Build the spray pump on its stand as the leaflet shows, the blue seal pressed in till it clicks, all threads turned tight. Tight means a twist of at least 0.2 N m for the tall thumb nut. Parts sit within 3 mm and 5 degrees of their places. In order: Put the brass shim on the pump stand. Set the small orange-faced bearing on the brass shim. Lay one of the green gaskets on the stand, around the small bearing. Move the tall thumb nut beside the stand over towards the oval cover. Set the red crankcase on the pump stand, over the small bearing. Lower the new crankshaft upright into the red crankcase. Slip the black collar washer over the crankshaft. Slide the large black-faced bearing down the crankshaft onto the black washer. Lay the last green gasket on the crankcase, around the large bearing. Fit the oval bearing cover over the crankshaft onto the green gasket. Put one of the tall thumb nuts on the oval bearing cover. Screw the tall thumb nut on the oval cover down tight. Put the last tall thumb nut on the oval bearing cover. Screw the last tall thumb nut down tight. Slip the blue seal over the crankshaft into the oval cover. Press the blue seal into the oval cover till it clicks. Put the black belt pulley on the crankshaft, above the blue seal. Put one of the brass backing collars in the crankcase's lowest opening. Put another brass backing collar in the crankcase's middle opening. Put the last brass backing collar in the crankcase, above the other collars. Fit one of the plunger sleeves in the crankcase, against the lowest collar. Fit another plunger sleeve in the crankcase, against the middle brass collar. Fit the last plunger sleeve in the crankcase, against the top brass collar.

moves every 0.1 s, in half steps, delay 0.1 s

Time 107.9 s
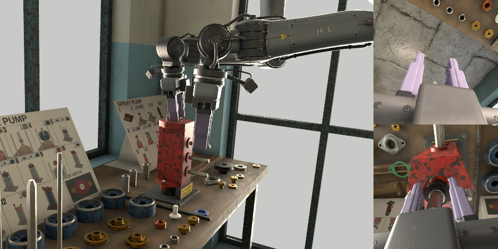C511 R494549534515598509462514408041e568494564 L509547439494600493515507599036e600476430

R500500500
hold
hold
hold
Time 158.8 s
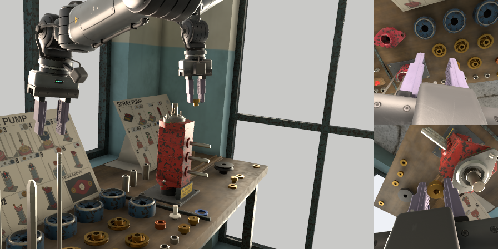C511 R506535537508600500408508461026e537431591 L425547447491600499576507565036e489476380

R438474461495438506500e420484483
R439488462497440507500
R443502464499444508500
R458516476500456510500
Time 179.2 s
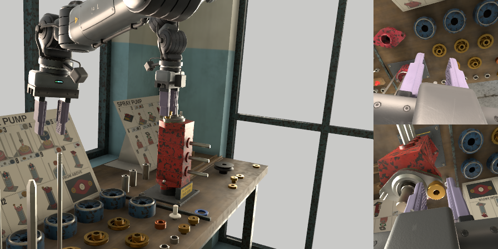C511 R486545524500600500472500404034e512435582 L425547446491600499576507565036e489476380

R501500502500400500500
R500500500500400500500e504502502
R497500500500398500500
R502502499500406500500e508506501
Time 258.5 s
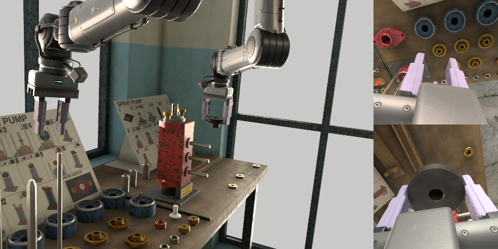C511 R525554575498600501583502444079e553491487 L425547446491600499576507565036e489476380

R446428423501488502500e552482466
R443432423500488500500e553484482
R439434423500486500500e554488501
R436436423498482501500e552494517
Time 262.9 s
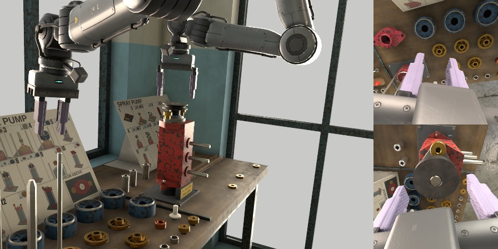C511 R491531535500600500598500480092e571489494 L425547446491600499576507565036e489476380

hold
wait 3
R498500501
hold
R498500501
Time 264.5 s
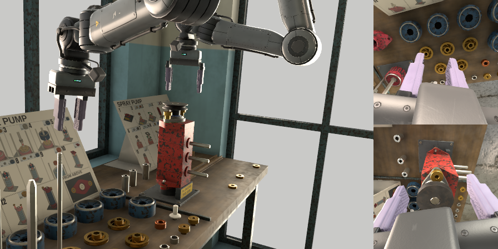C511 R498529551500600500598500480092e577489508 L433547462491600499576507565036e495476393

B519450500
B517456500
B513466500
B508479500
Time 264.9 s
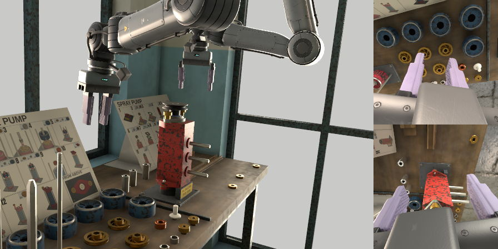C511 R508528572500600500598500480092e587489529 L442547483491600499576507565036e505476415

B503492500
hold
hold
hold
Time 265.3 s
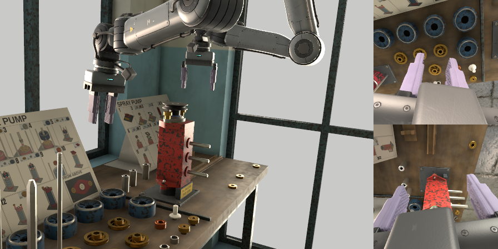C511 R509529575500600500598500480092e589489535 L443547486491600499576508565036e507476420

hold
hold
hold
R500504500 L500504500
R500514500e500514500 L500514500e500514500
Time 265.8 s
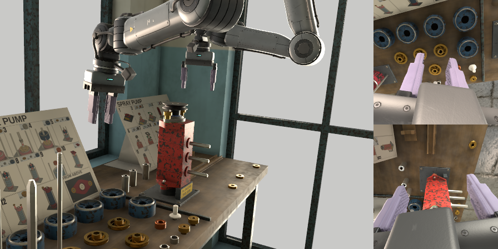C511 R509529575500600500598500480092e589489535 L444547486491600499576507565036e507476420

R500528500e500530500 L500528500e499530498
R500538500e500540500 L500538500e500540500
R500548500e502540499 L500546500e501542502
R500552500e503540500 L500552500e500542503
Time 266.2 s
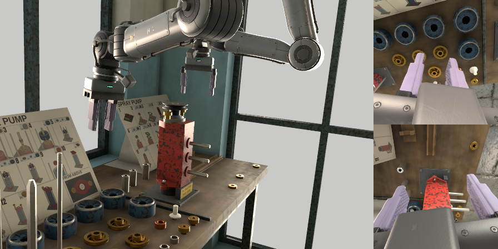C511 R509534575500600500598500480092e589494535 L444553486491600499576507565036e507481420

R502544499e503540500 L500546500e500540500
R500538500e500540500 L500540500e500540500
R500538500e499540498 L499538498e500540500
R500540500e500540500 L501538502e501540502
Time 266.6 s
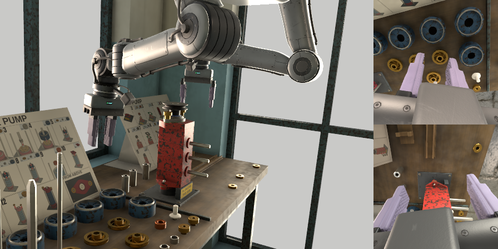C511 R509545575500600500598500480092e589503535 L443563486491600499576508565036e507490420

R500540500e500540500 L500538500e500540500
R500538500e500540500 L500538500e500540500
R500538500e500540500 L500538500e499540498
R500540500e500540500 L500540500e500540500
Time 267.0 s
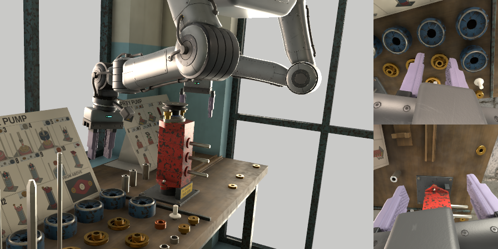C511 R509554575500600500598500480092e589512535 L443572486491600499576507565036e507499420

R500540500e500540500 L500540500e500540500
R500534500e498540501 L500536500e499540498
R500524500e497540500 L500526500e499538496
R500514500e497524500 L500512500e500522497
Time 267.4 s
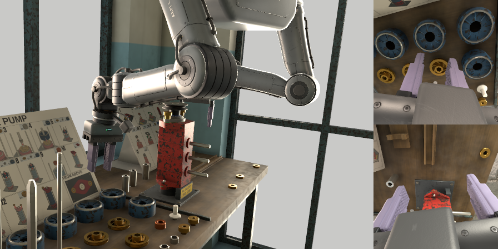C511 R509562575500600500598500480092e589521535 L444581486491600499576507565036e507508420

hold
R498500501
hold
L500502500
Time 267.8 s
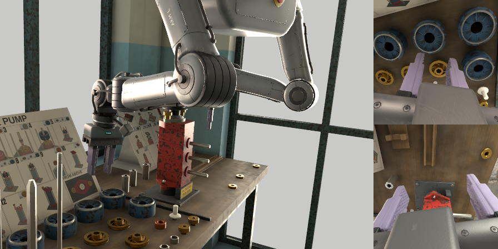C511 R509564575500600500598500480092e589524535 L444582486491600499576507565036e507511420

R502502499500500500460
R512510496500500500460
R527522490498498501460
R548538481497496500500
R565554474497494500500
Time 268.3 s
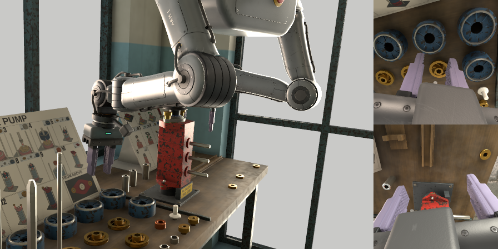C511 R512566574499600500598500481092e592523533 L443582486491600499576507565036e507511420

R575564471498492501463
R580568471498490501500
R577570470498488501500
R572572471500486500500
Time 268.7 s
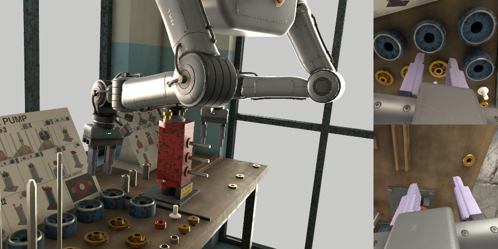C511 R528579568499600498599500487050e604514522 L444582486491600499576507565036e507511420

R568572472502484499500
R562570476503480500500
R546562482503480500500
R526550489503484498500
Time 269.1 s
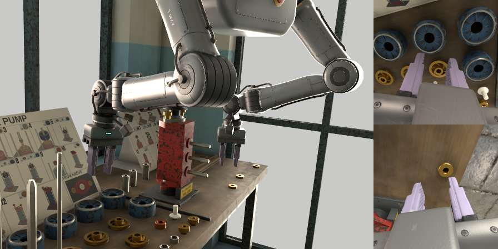C511 R543595562499600498600501500040e614506518 L444582486491600499576507565036e507511420

R511530495502490499500e519500538
Re509500516
R500502497
hold
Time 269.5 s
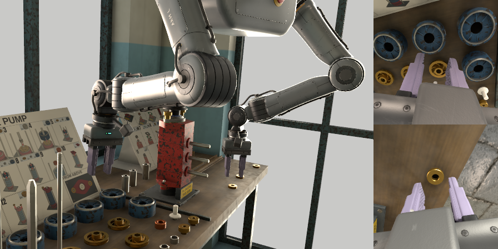C511 R547602560500600500600500508040e618505525 L444582486491600499576507565036e507511420

R500500500
hold
R498508501
R498534501
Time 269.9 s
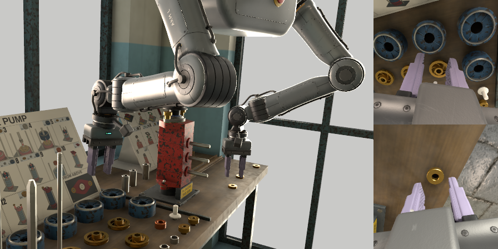C511 R547602560500600499600500508040e618505524 L444582486491600499576507565036e507511420

R498552501
R498546501
R500530500
R500514500
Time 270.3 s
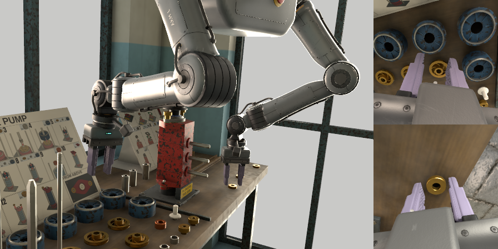C511 R546611560500600499600500508040e615509526 L444582486491600499576507565036e507511420

hold
hold
R502500499502500499486
hold
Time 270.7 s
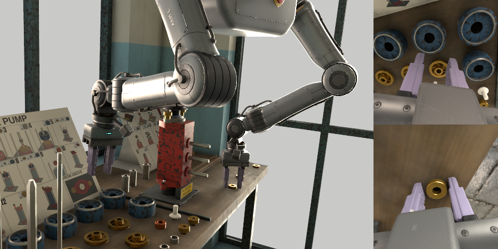C511 R546613561500600499600500508040e614509527 L444582486491600499576507565036e507511420

R501500502
hold
hold
hold
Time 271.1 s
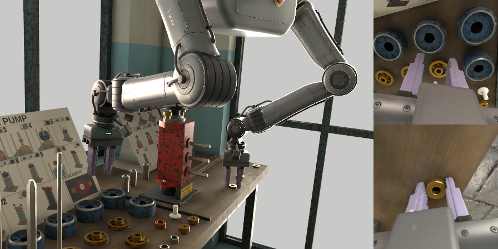C511 R546613561501600500600499508031e615509528 L444582486491600499576507565036e507511420

R500500500500500500493
R500500500500500500504
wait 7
R499500498
hold
hold
R500484500502498503500
R499472498507496507500
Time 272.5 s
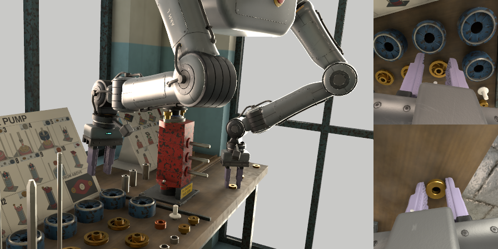C511 R546613560500600500600500508031e615509528 L444582486491600499576507565036e507511420

R494472492516494516500
R490476483524490527500
R487480468531486537500
R483484455536484543500
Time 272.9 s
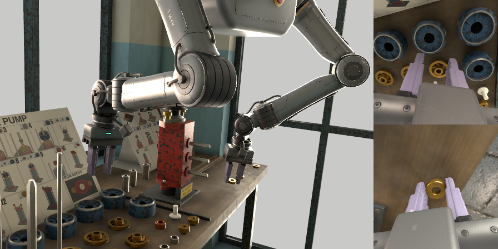C511 R544607558484598514598513515031e624503532 L444582486491600499576507565036e507511420

R481484445535484546500
R478482437533484550500
R476482431528484554500
R475480427522486555500
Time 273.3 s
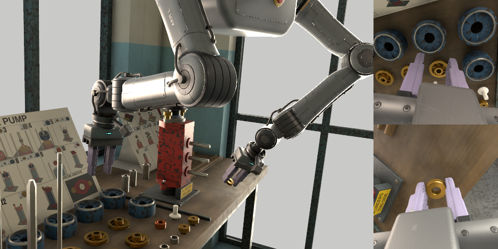C511 R540603545449580533585541533031e629495529 L444582486491600499576507565036e507511420

R473478426518490556500
R471474425514494558500
R471470428511498561500
R470468433508500560500
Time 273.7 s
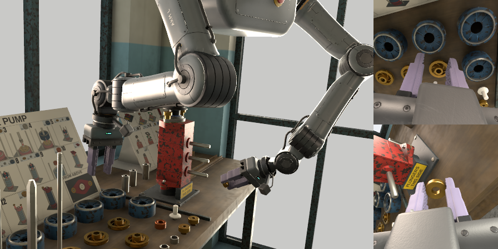C511 R534597527417541538555570546031e623499520 L444582486491600499576507565036e507511420

R466468445504506558500
R467470460501510553500
R468478479500508542500
R473486497500508527500
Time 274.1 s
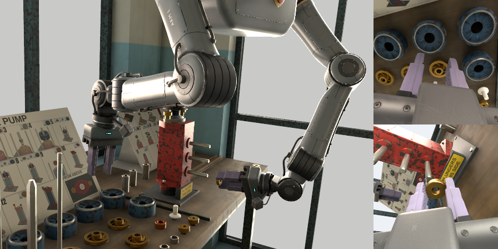C511 R528592518410509543529584545031e611505512 L443582486491600499576508565036e507511420

R481492508500504514500
R489498505
R495500503
R498500501
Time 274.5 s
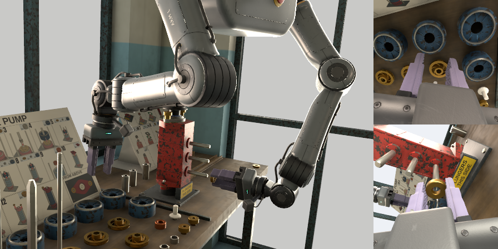C511 R524591519410500545522587544031e604508510 L444582486491600499576507565036e507511420

hold
hold
R487500506
R476500512500502500500
R473500514
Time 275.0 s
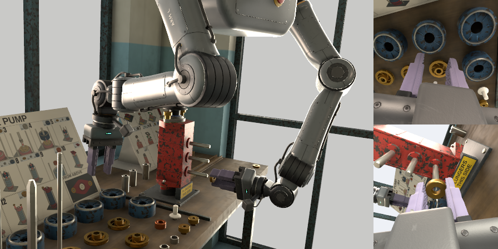C511 R523590519410500545523587544031e604509510 L444582486491600499576507565036e507511420

R475500513
R468500517
R456500521
R450498523
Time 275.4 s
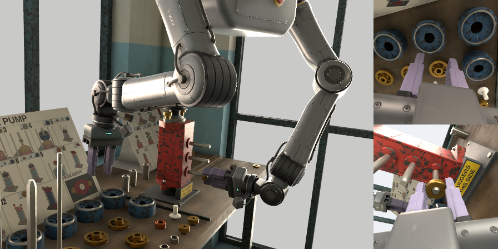C511 R517591523411500545523587544031e602510511 L444582486491600499576507565036e507511420

R453498523
R462500519
R473500514
R487500506
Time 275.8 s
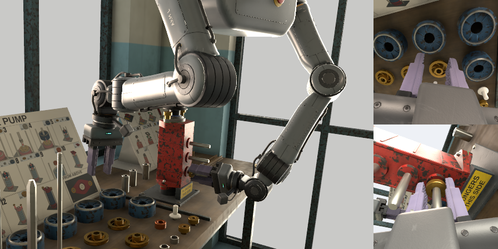C511 R506590528411500545523587544031e599513513 L444582486491600499576507565036e507511420

hold
hold
R497500500500500500510
hold
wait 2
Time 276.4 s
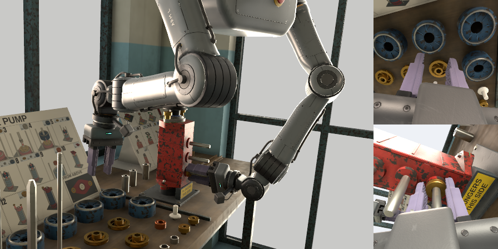C511 R505590528411500545523587544031e598514514 L444582486491600499576507565036e507511420

hold
hold
R503500498
R530500486
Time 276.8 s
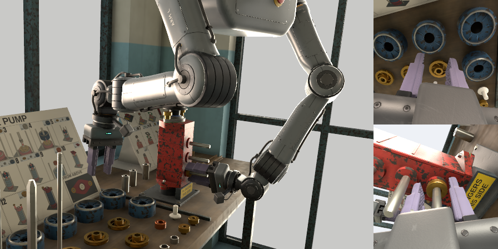C511 R505590528411500545523587544041e598514514 L444582486491600499576507565036e507511420

R558500471
R575502464
R575502467500498497500
R559502483496494491500
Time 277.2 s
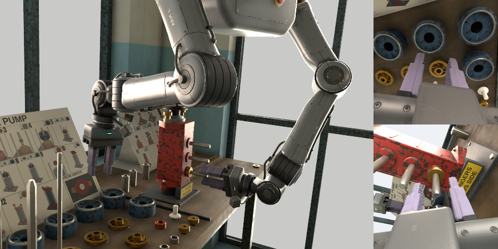C511 R517591522411501545523587544041e602510511 L444582486491600499576507565036e507511420

R546504507489488481500
R544506538481480467500e603462579
R548508564476472456500e616450616
R550508585477470450500e605440634
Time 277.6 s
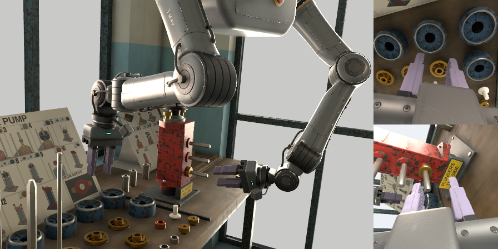C511 R528592526408523533535585538041e617504519 L443582486491600499576507565036e507511420

R548508596482472447500e581438639
R544506604484474443500e558440641
R544506611487478440500e536442641
R547508616492482440500
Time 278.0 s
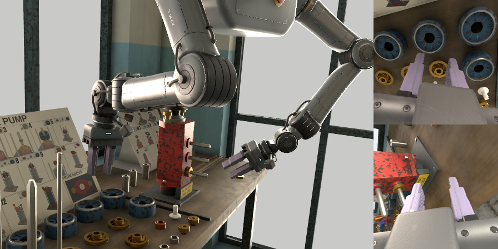C511 R539593547422562509560571537041e636490549 L444582486491600499576507565036e507511420

R547510616493486439500
R546512614495492437500
R545512613497498436500
R543518602499504437500
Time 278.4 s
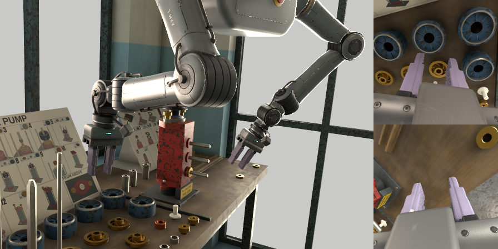C511 R549595573458591499583539540041e636481577 L444582486491600499576507565036e507511420

R538524588499510440500
R527530559499512454500
R516532533500508468500
R509524509498504484500
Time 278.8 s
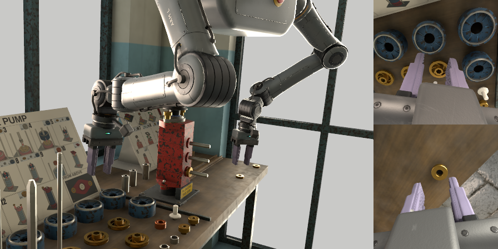C511 R557600589495600501594504535041e627488586 L443582486491600499576507565036e507511420

hold
hold
hold
hold
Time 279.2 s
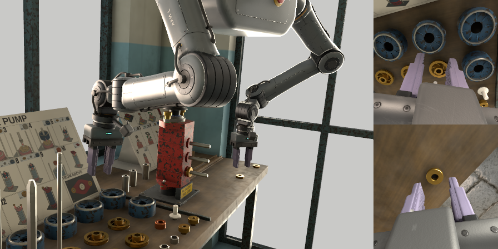C511 R557602590500600500594500534041e624493585 L444582486491600499576507565036e507511420

hold
R497528500
R497554500
R498552497
R500534500
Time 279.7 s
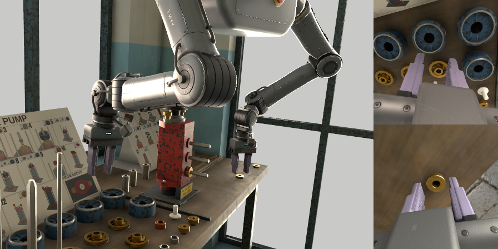C511 R557610590500600500594500534041e622496583 L443582486491600499576507565036e507511420

R500516503
hold
hold
R502500499500500500485
hold
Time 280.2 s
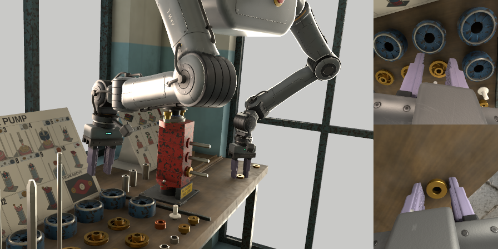C511 R557613590500600500594500534041e621499582 L444582486491600499576507565036e507511420

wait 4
R499500498500500500492
hold
hold
R500500500
